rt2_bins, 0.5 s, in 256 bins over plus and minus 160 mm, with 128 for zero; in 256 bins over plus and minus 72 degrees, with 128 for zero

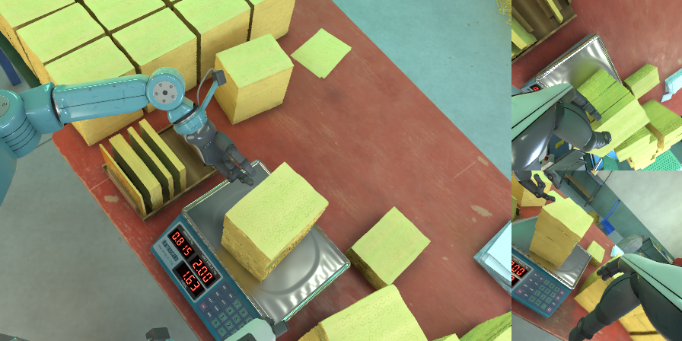R 405 -44 295, 0 0 -100, 100 0 0, 96, tips 15 -12 123, 21 106 124, 4 106 125. L 585 207 293, 27 -96 -1, -1 -2 100, 13, tips 15 -27 124, 15 -67 125, 6 -43 74. Base. Camera 299 -66 1075, 34 31 -89, 82 -56 12

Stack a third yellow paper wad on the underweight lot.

0 128 128 128 128 128 128 0 128 128 128 128 128 128 128 128 128 102 192 127 163 110 96 241 128 124 127 128 133 127 128 128 127 128 128 128
